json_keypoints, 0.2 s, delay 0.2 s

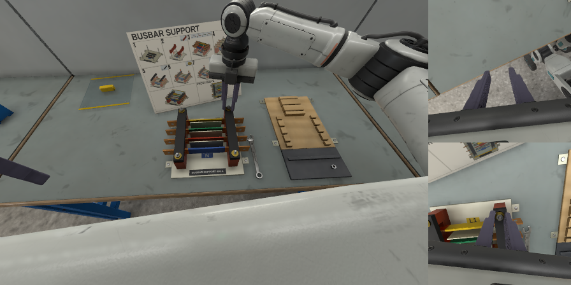R 525 -117 82, 0 0 -100, -33 -94 0, 20. L 310 390 141, 0 0 -100, -39 -92 0, 41. Base. Camera 138 -10 469, 52 -7 -85, -14 -99 0
{"right": {"points": [525.3, -116.6, 202.1, 531.7, -97.8, 82.0, 518.5, -135.7, 82.1]}, "left": {"points": [310.3, 389.7, 260.6, 298.5, 362.1, 140.6, 321.9, 418.1, 140.7]}, "base": [0.0, 0.0, 0.000]}

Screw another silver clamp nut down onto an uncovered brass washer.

{"right": {"points": [525.0, -116.1, 202.0, 517.4, -100.0, 82.0, 532.3, -132.9, 82.0]}, "left": {"points": [310.5, 389.5, 260.7, 298.5, 362.0, 140.6, 322.0, 418.1, 140.8]}, "base": [0.2, 0.1, 0.000]}
